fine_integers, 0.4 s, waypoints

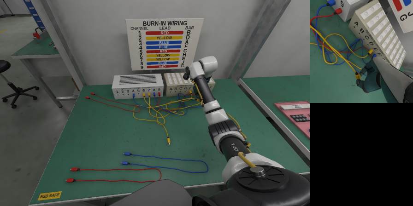R 448 -507 916, -53 -5 -85, 83 -26 -50, 2, tips 15 35 124, 16 58 125, 7 45 62, -10 43 56, -22 42 51. Base. Head -25 44. Camera 88 -40 1435, 62 -30 -73, -42 -91 2
44762,-50722,91562,-21824,-16974,6645,153,1516,3477,12397,1601,5762,12545,658,4498,6212,-1009,4293,5609,-2184,4172,5098,0,0,0,-4366,7692

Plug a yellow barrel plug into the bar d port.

46578,-50295,91898,-17354,-23270,5347,38,1667,5397,11745,1942,3925,11805,658,4498,6312,-1057,4235,5579,-2117,4097,5132,-6,7,0,-4347,7692
